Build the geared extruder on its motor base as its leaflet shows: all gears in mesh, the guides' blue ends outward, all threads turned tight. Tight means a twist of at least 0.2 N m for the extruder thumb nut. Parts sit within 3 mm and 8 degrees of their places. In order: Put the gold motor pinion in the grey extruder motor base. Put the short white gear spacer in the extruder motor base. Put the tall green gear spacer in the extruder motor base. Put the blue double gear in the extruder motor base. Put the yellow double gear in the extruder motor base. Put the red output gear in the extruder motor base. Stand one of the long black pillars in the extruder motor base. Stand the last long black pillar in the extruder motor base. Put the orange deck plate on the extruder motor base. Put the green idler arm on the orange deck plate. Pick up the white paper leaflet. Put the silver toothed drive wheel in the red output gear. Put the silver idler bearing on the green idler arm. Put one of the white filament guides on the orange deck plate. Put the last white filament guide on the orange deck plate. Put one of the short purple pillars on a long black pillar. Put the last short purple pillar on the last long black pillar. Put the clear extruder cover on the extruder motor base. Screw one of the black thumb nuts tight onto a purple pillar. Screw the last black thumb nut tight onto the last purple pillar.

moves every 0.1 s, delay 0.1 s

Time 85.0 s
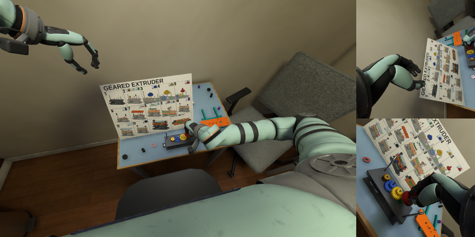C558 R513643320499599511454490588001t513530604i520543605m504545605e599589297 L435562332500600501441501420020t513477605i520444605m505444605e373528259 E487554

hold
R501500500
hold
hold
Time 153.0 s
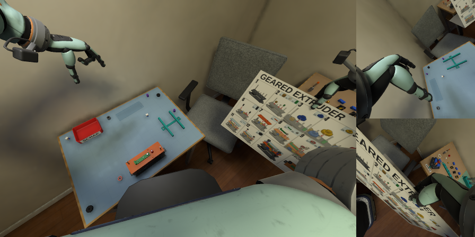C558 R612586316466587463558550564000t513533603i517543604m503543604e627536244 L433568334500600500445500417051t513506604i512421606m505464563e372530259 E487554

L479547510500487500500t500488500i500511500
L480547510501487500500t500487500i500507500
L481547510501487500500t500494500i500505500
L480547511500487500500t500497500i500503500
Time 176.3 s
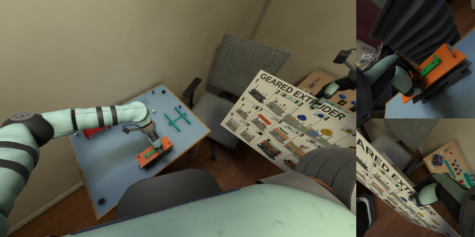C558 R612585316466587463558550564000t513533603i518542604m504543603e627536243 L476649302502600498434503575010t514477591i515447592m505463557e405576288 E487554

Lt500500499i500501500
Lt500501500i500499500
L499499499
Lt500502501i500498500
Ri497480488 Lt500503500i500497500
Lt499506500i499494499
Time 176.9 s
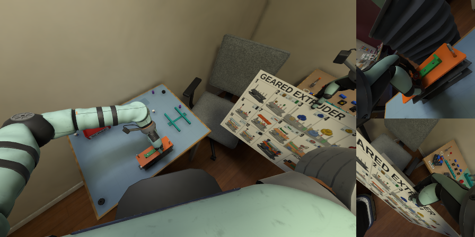C558 R612585316466587463558550564000t513533603i518542604m504543603e627536243 L476649302502600498434503575012t514478591i515445592m505463557e405576288 E487554

L499497499t500504500m500501503
L499488498t500501500m500501504
L499479498i500499500m500500504
L499476499m500500503
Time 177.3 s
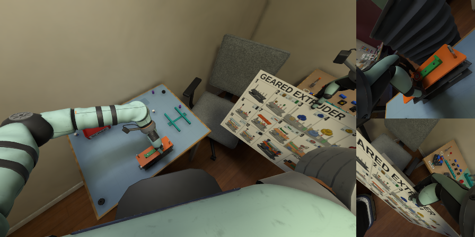C558 R612585316466587463558550564000t513533603i518542604m504543604e627536243 L476646302502600498433503575018t513483591i514439591m505464560e403574288 E487554

L500479499
L499487499
L499495499m500500501e501495502
hold
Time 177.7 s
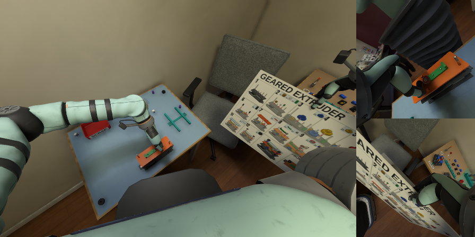C558 R612585316466587463558550564000t513533603i518542604m504543604e627536243 L476639302502600499434503575018t514482591i514440591m505464562e402570289 E487554

hold
hold
L495499503500496501500
L483499513499485503500
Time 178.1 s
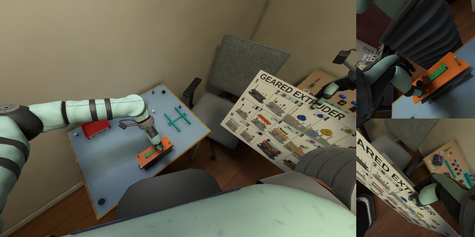C558 R612586316466587463558550564000t513533603i518542604m504543604e627536243 L476639302502600498434503575018t514482591i514440591m505464562e402570289 E487554

L464498526499471505500e474496485
L443497537498458507500e463494475
L422495543497446508500e456490466
L402490543498438508500e453484457
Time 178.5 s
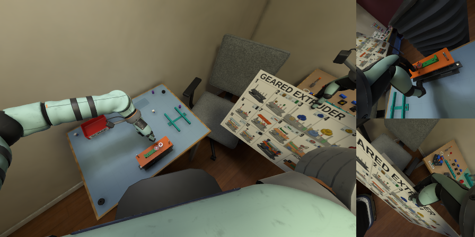C558 R612585316466587463558550564000t513533603i518542604m504543604e627536243 L460639313496600495409498541018t514482591i514440591m505464562e391567283 E487554

L385483538499433507500e454479449
L374475528501432505500e460475445
L371467515504435503500e467471443
L377459503507441502500e475470445
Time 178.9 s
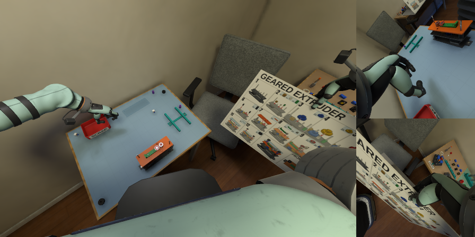C558 R612585316466587463558550564000t513533603i518542604m504543604e628536243 L412632330495599487417489445018t514482591i514440591m505464562e372559261 E487554

L392457494508451502500
L415461490508462502500
L443469490507475501500
L472483494504487501500
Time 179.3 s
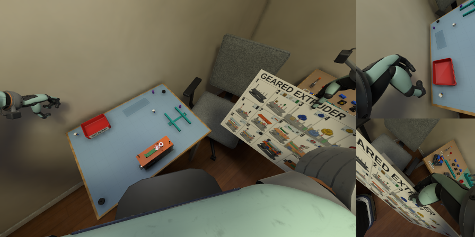C558 R612585316466587463558550564000t513533603i518542604m504543604e628536244 L366614330501600496479496402018t514482591i514440591m505464562e364546241 E487554

L491494498
L499498499
hold
hold
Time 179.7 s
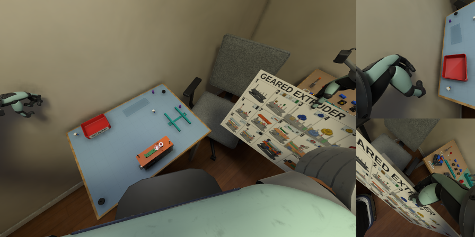C558 R612585316466587463558550564000t513533603i518542604m504543604e628536244 L358610329500600500490500400018t514482591i514440591m505464562e364543237 E487554

hold
hold
hold
hold
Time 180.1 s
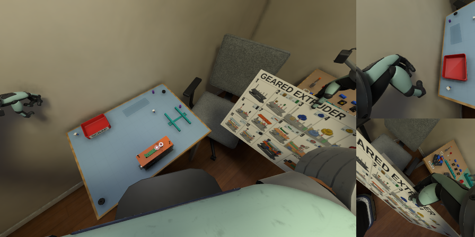C558 R612585316466587463559550564000t513533603i518542604m504543604e628536244 L358610329500600500490500401018t514482591i514440591m505464562e364543237 E487554

L500511499t500499500i500501500
L500524498t500497499i500503499m500500499
L501536499t500498500i500502500m500499500
L500544499m500500499
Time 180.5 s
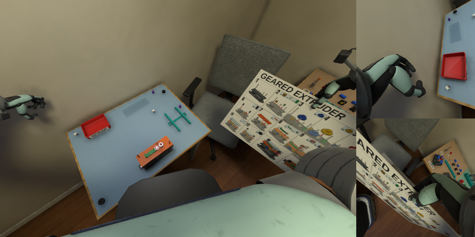C558 R612585316466587463558550564000t513533603i518542604m504543604e628536244 L358618329500600500490500401015t514480590i514441591m505463562e364548239 E487554

L500547499m500500501
L500547499501500500500t500499500i500502500m500501500
L500547499t501500500i500500501
L500547499i500500501
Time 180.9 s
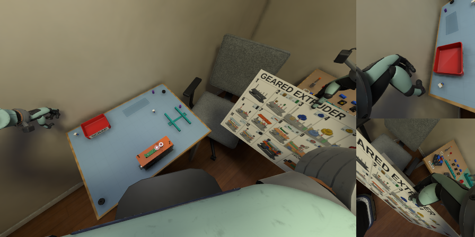C558 R612585316466587463559550564000t513533603i518542604m504543604e628536244 L358639329500600500490500401014t514479590i514442591m505464562e366562243 E487554

L500546499i500499500
L500544499m500499500
L500536499
L500525499
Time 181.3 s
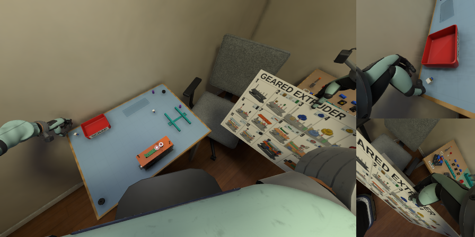C558 R612585316466587463559550564000t513533603i518542604m504543604e628536244 L358658329501600500489500401014t514479590i514442592m505464562e370575247 E487554

L500512499
L500502500
hold
hold
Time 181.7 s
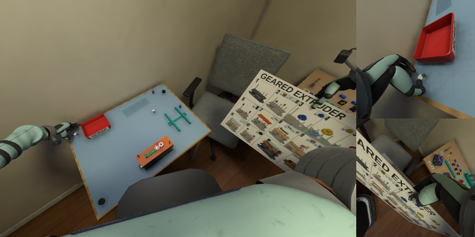C558 R612585316466587463558550564000t513533603i518542604m504543604e628536243 L358665329500600500490500401015t514479590i514442592m505463562e373581248 E487554

hold
hold
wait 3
L499503499500501500500t500495500i500505500
L499508499500502500500
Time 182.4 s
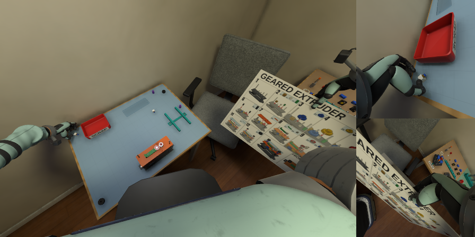C558 R612585316466587463558550564000t513533603i518542604m504543604e628536244 L358665329500600500489500401015t514479590i514442592m505463562e373581248 E487554

L500510499i501505500
L500509499i501505500
Li501505500
L501500499t500499500i500505500
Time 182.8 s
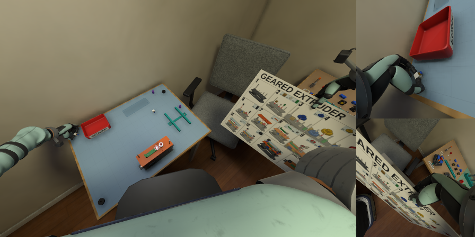C558 R612585316466587463558550564000t513533603i518542604m504543604e628536243 L358669329500600500488500401007t515475591i515448592m505463562e376586250 E487554

Lt500498500i500505500
Lt500501499i500501499
Lt500498498i500502498m500500499
Lt501496498i501504497m500500497
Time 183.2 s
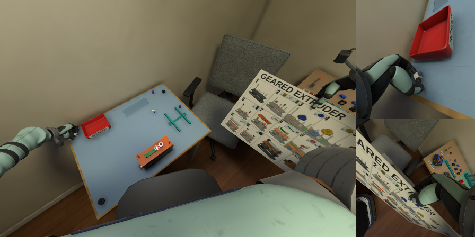C558 R612585316466587463558550564000t513533603i518542604m504543604e628536244 L358670329500600500488500401006t514475591i515451592m505463562e376586250 E487554

Lt501494498
Li501506498m500500497
L500496499t500494498m500500497
L502486498500502500500
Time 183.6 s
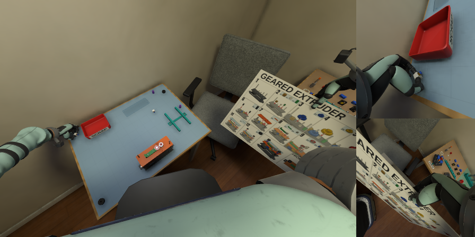C558 R612585316466587463558550564000t513533603i518542604m504543604e628536243 L358669329500600500488500401004t515474590i515451592m505463558e376585250 E487554

L508476495500504500500i501506497m500500497
L519475490501510500500e484475486
L530478486501515500500e486477484
L539480484500517500500m500500498
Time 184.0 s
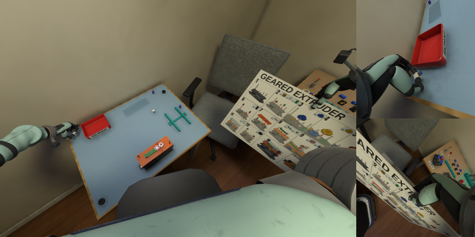C558 R612585316466587463558550564000t513533603i518542604m504543604e628536244 L364661326499600501477501403004t514474590i515451592m505463556e371578245 E487554

L544481483500517500500
L547482485500515500500
L549485486500513499500m500499498
L549487487500511499500
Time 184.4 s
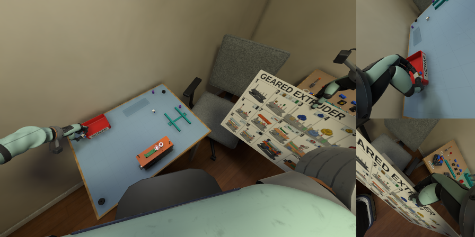C558 R612585316466587463558550564000t513533603i518542604m504543604e628536244 L384653320498600502455501411004t514474590i515451592m505463554e366569240 E487554

L550489488500509499500
L551491489500508499500
L552492489500507499500
L552493489500506500500
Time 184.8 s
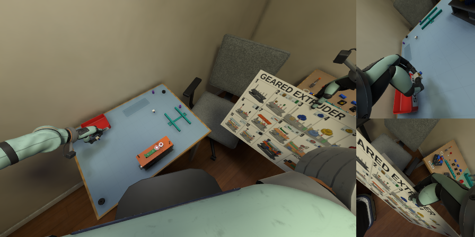C558 R612585316466587463558550564000t513533603i518542604m504543604e627536244 L406649314499600502444501417005t514474590i515451592m505462553e366565241 E487554

L551493490500505500500
Rt506537475 L550493490500505499500
L550493490500505499500
L550493490501505499500
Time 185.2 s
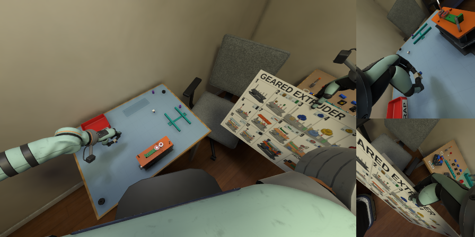C558 R612585316466587463558550564000t513533603i518542604m504543604e627536244 L429647310499600502437501422005t514474590i515451592m505462552e368572242 E487554

L550493490501506499500
L550493489500506500500
L550493489500505500500
L550493490500505499500
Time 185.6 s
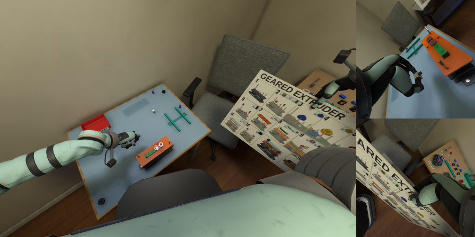C558 R612585316466587463558550564000t513533603i518542604m504543604e627536244 L451644306499600503431501428005t514474590i515451592m505462552e374583248 E487554

L550493490500506499500
L549493490500506500500
L546495490500505500500
L533504492
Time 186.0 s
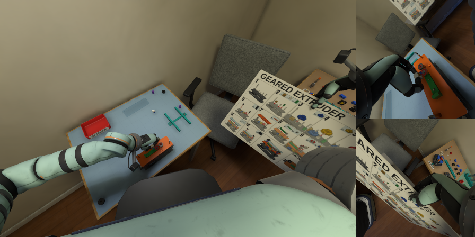C558 R612585316466587463558550564000t513533603i518542604m504543604e627536244 L474642302500600502425501434005t514474590i515451592m505462552e386594257 E487554

L518511495501502499500
L507507497
L500502498
L499499499500500500500
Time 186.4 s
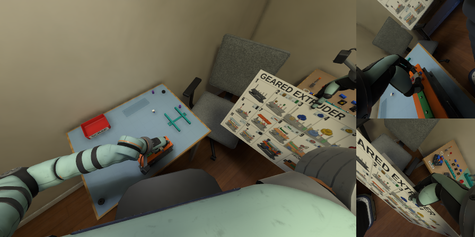C558 R612585316466587463558550564000t513533603i518542604m504543604e627536244 L481645300500600503423502436005t514474590i515451592m505462552e393600260 E487554

hold
hold
hold
L499500498500502500500
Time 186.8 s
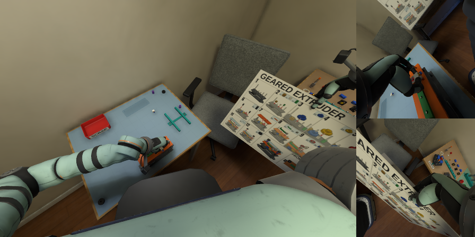C558 R612585316466587463558550564000t513533603i518542604m504543604e627536244 L481645300500600503423502436005t514474590i515451592m505462552e393600260 E487554

L499502497501503500500
L499503498
L499504499
L499504499
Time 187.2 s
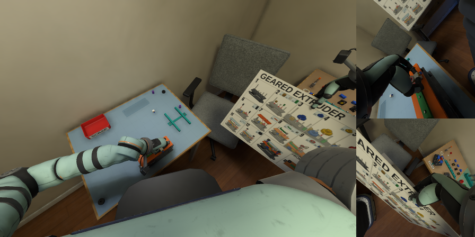C558 R612585316466587463558550564000t513533603i518542604m504543604e627536244 L481647300500600504422502438005t514474590i515451592m505462552e393600260 E487554

L499504499
L499503499
hold
hold
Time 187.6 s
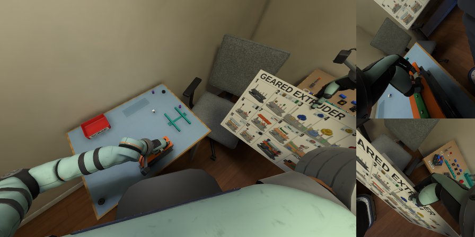C558 R612585316466587463558550564000t513533603i518542604m504543604e627536244 L481649300500600504422502438005t514474590i515451592m505462552e393601259 E487554

Lt501496499i501505498
R499499498 L499500499t500499500i500501500
R499498498 Lt500501500i500499500
R499496499 L500498499t500502500i500498500
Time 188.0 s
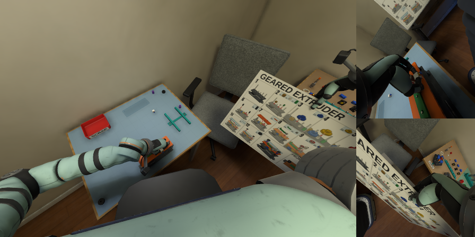C558 R612586316466587463558550564000t513533603i518542604m504543604e627536244 L481649300500600504422502438005t514474590i515451592m505462552e393601259 E487554

Lt500502500i500498500
L499499499t500503500i500497500
Lt499504500i499496500
R499496498 L499497499i499495500m500501502
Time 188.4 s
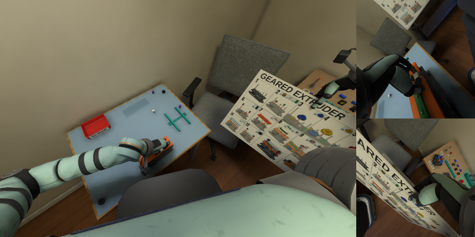C558 R612585316466587463558550564000t513533603i518542604m504543604e627536244 L481649300500600504422502438009t514477590i515448592m505462552e393601259 E487554

R499489498 L498487499t500501500m500500505
R499481499 L494478502t501499500m500500505
R499475499 L479480510499500500500m500500505
R499471499 L465487518498500500500t500499500m500500504
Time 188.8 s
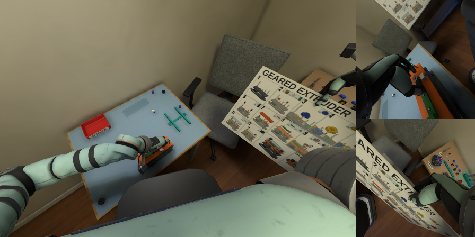C558 R612580316466587463558550564000t513533603i518542604m504543604e627535244 L479643301500600504422502438013t514478590i514444592m505462557e392598260 E487554

R499470499e500496504 L460491521498500500500m500501504
R499471499e500497505 L460492521m500501503
R499476499 L468493517499500500500m500501502
R500482498 L478495512
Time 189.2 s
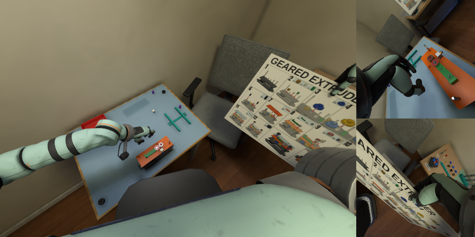C558 R612567316466587463559550564000t513533603i518542604m504543604e627532245 L461639311500600501422501438012t514478590i514444592m505464562e380583260 E487554

R500489498 L488497506m500500501
hold
R499498499
hold
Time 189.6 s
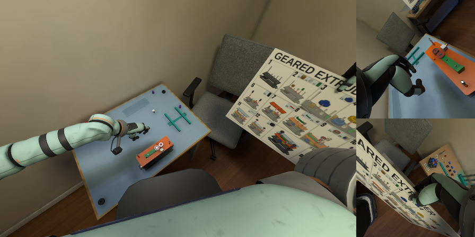C558 R612565316466587463558550564000t513533603i518542604m504543604e627532246 L458639313500600501422500438012t514478590i514444592m505464562e379581260 E487554

hold
hold
L499499498
hold
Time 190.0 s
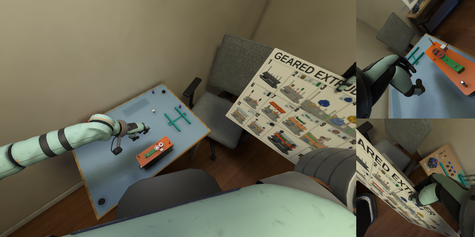C558 R612565316466587463558550564000t513533603i518542604m504543604e627532246 L458639313500600501422500438012t514478590i514444592m505464562e379581260 E487554

L499499498
hold
hold
B500499500
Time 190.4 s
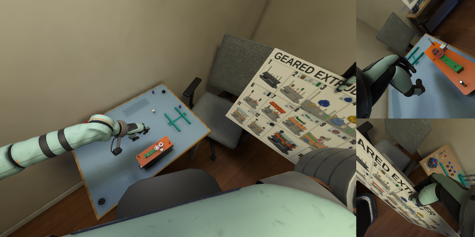C558 R612565316466587463558550564000t513533603i518542604m504543604e627532246 L458639313500600501422500438012t514478590i514444592m505464562e378581260 E487554

B503493500
L500499499 B509482501
B515469502
L505499503499500501500 B520458502
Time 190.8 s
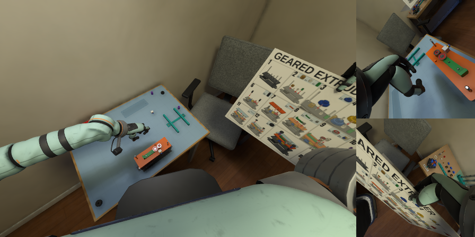C558 R613564317467587464559549564000t513533603i518542604m504543604e630532248 L459639314501600501422501438012t514478590i514444592m505464562e381581262 E487554

L506499504 B524451502
B525448502
B525448502
B523453503
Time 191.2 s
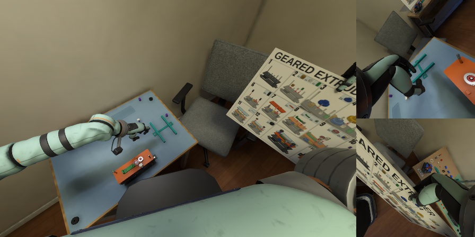C558 R612566316466586463558550564000t513533603i518543605m504543604e623532243 L458639312499600500422499438012t514478590i514444592m505464562e375581258 E487554

B519460502
B514470501
B509483501
hold
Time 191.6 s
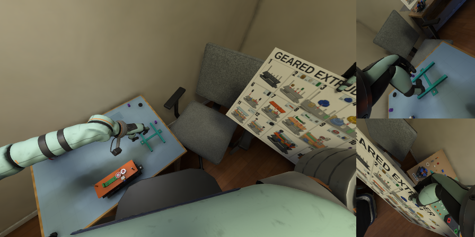C558 R611566316466586463558550564000t513533603i518543605m504543604e624532243 L457639312499600500422499438012t514478590i514444592m505464562e376581258 E487554

hold
hold
hold
hold
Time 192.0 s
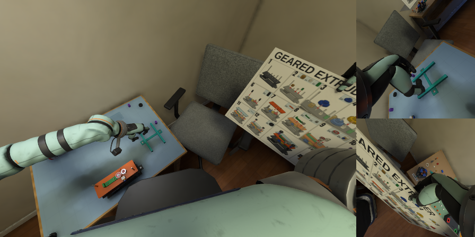C558 R612565316467587463559550564000t513533603i518543605m504543604e628532246 L458639313500600500422500438012t514478590i514444592m505464562e379581260 E487554

hold
hold
hold
hold
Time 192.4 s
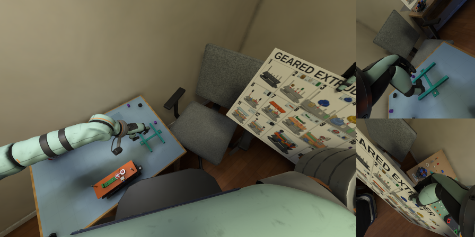C558 R612565316466586463558550564000t513533603i518543605m504543604e626532245 L458639312499600500422500438012t514478590i514444592m505464562e378581260 E487554

L498499498
E505500
E525502
E556504
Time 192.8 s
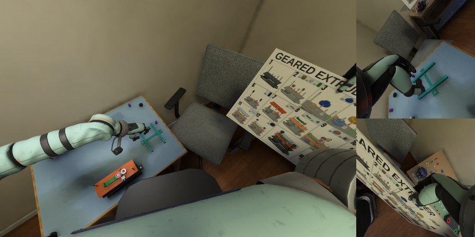C558 R613565315466587464559550563000t513533603i518543605m504543604e627532244 L459639313500600500421500439012t514478590i514444592m505464562e379581262 E488554

E590507
E616508
E629509
L499498499 E628509
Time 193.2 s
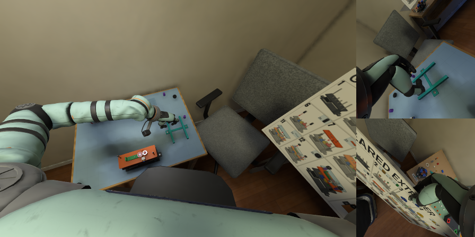C560 R637565254453587483581550530000t513533603i518543605m504543604e618531185 L499638322500600500402500481012t514478590i514444592m505464562e405581313 E515556

E610508
E580506
hold
hold
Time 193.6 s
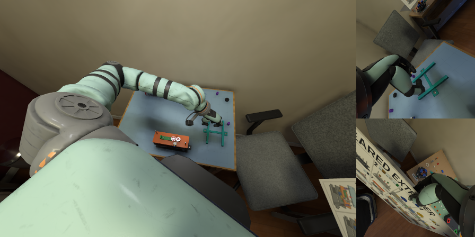C561 R634564199450587503586550495000t513533603i518543605m504543604e589531142 L534638315500600500402500521012t514478590i514444592m505464562e443580343 E538558

hold
hold
hold
hold
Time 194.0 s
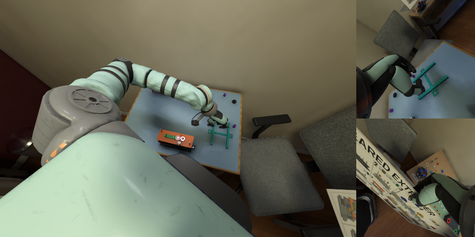C561 R634564196450587504586550494000t513533603i518543605m504543604e587531140 L536638314500600500403500523012t514478590i514444592m505464562e445580344 E539558

hold
L499506512500501500500t500502500i500498499
L499515526500503500500
L499522536500504500500i500498500
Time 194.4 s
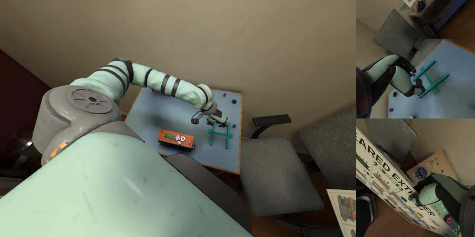C561 R634564196450587504586550494000t513533603i518543605m504543604e587531140 L536640318500600500403500524013t514479590i514443591m505464562e445580345 E539558

L499525543500504500500
L499526546500504499500
L499527546500505499500
L499527545501505500500
